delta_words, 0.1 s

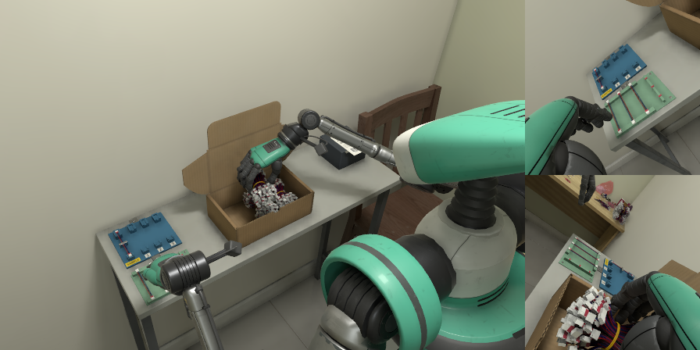R 7 777 865, -22 97 -11, -86 -25 -45, 37, tips 15 20 124, 21 73 125, 4 71 125, -13 81 122, -27 82 109. L -157 775 532, 0 100 0, 56 0 -83, 96, tips 15 12 123, 21 -106 124, 4 -106 125, -13 -107 122, -28 -104 102. Base. Camera 1731, 1 65 76, 100 -2 0

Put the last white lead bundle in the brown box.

R left 35 down 2 near 19 ccw 6 close 14t501513498i500491498m500498500r500499500l500499500 L right 0 tipaway 0 B500500500
